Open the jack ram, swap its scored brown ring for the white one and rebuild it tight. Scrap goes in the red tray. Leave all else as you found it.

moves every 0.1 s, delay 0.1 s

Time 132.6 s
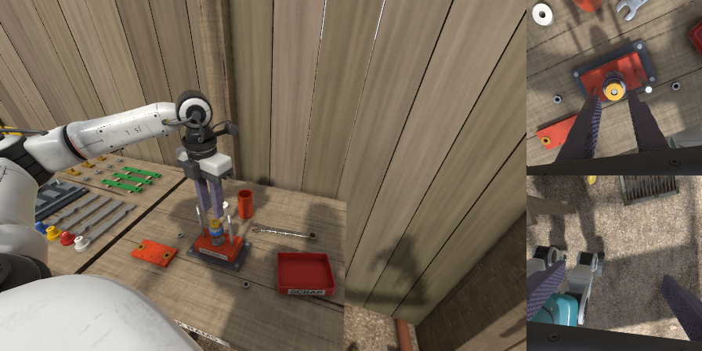C534 R589548229500600500577500437128e615515168 L466602351500600500583501444036e399544320

L500525500
L500516500
L500507500500500500464
L500503500
L500501500
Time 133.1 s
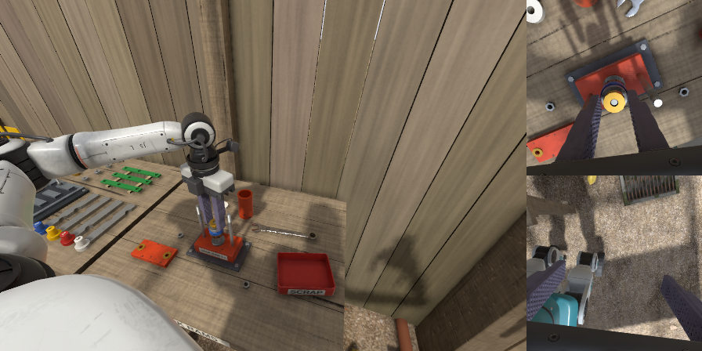C534 R589548229500600500577500437128e615515168 L467608351500600500583501444036e399544319

hold
hold
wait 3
L500500500500476500500
L500499500500453500500
L500499500500446500500
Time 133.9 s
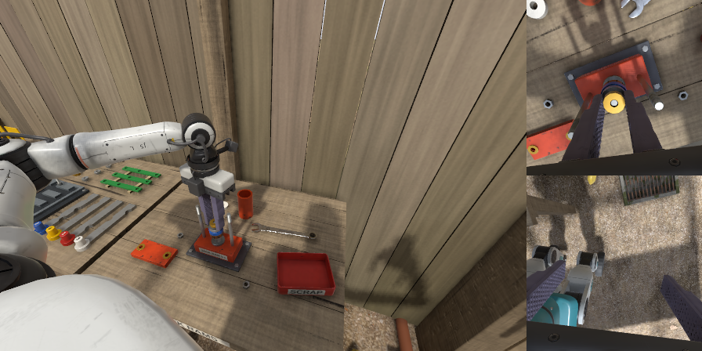C534 R589548229500600500577500437128e615515168 L467608351500600500594500467027e399544319

L500499500500446500500
L500499500500446500500
L500499500500445500500
L500499500500445500500
L500499500500446500500
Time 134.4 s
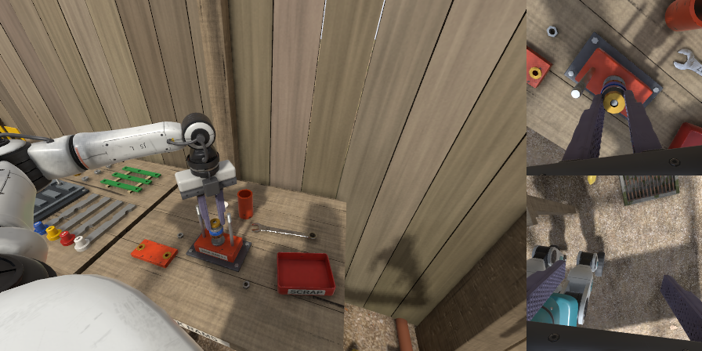C534 R589548229500600500577500437128e615515167 L467608351500600500569500573027e399545319

L500499500500446500500
L500499500500445500500
L500499500500445500500
L500499500500445500500
L500499500500446500500
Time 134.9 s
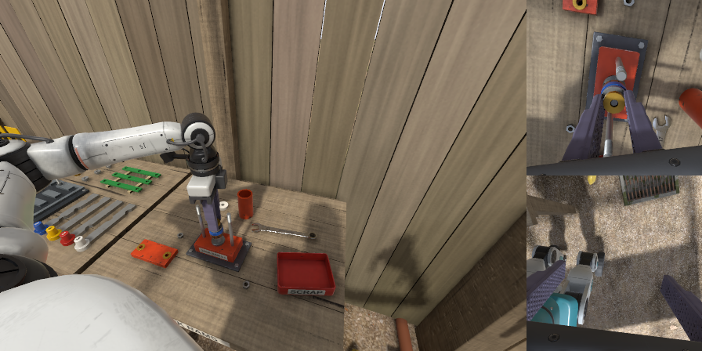C534 R589548229500600500577500437128e615515167 L467608351500600500482500598027e399545319

L500499500500446500500e499496501
L500499500499445500500
L500499500499445500500
L500499500500445500500
L500499500500446500500
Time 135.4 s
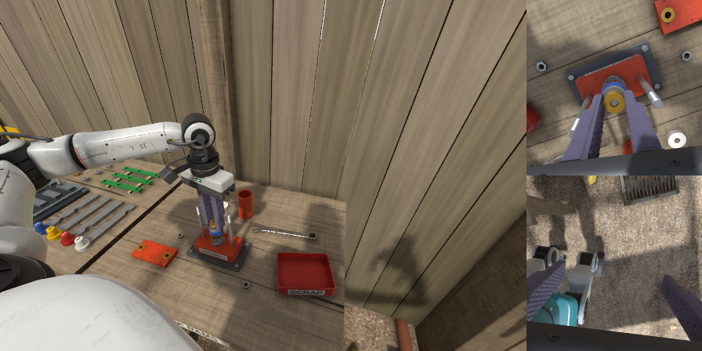C534 R589548229500600500577500437128e615515167 L467608351500600500406500533027e399544319

L500499500500446500500
L500499500500445500500
L500499500500445500500
L500499500500446500500
L500499500500446500500
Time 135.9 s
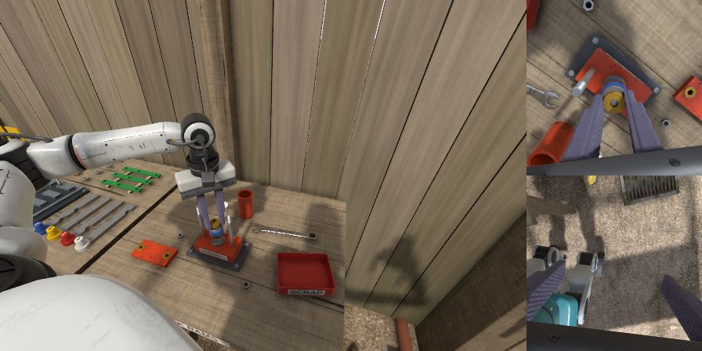C534 R589548229500600500577500437128e615515167 L467608351500600500424500435027e398544319

L500499500499445500500
L500499500499445500500
L500499500500449500510
L500500500500469500509
L500500500499489500500
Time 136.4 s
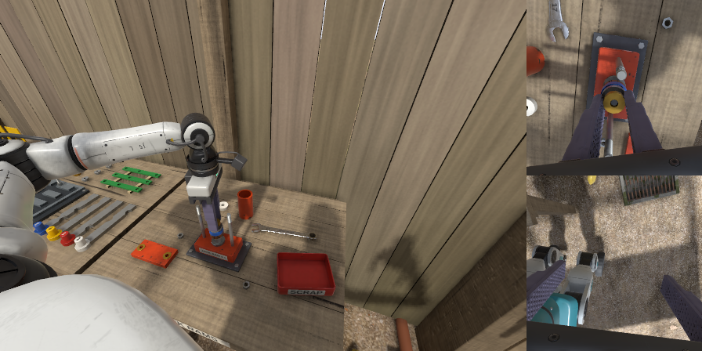C534 R589548229500600500577500437128e615515167 L467608351500600501512501401027e398544319

hold
hold
hold
L500500499500505500500
L500500500500525500500
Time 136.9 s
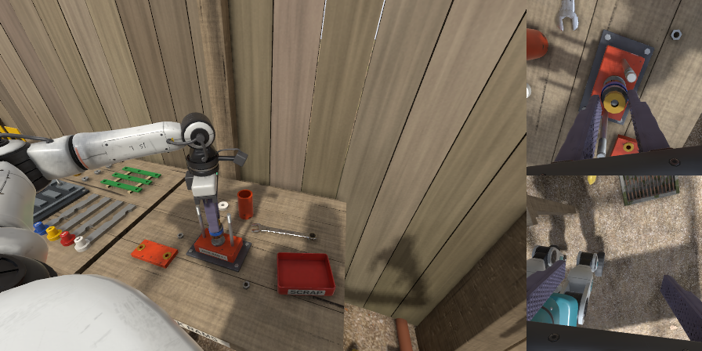C534 R589548229500600500577500437128e615515167 L467608351500600500515500401036e399545319

L500500500500546500500
L500500500500556500500
L500500500501558500500
L500500500501557500500
L499500500500557500500
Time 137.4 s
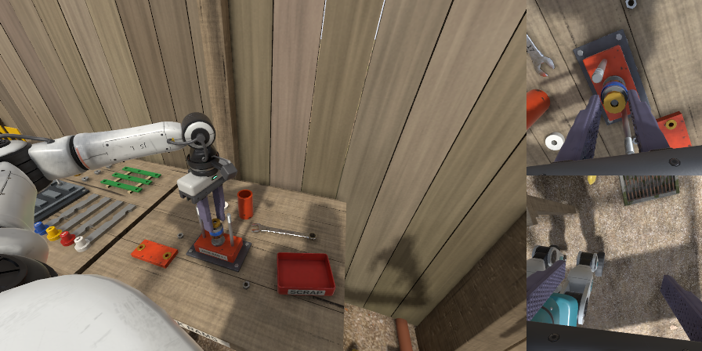C534 R589548229500600500577500437128e615515167 L467608351500600500430500428036e399545319

L500500500500558500500
L500500500500558500500
L500500500500558500500
L500500500500557499500e499496500
L500500500500557499500
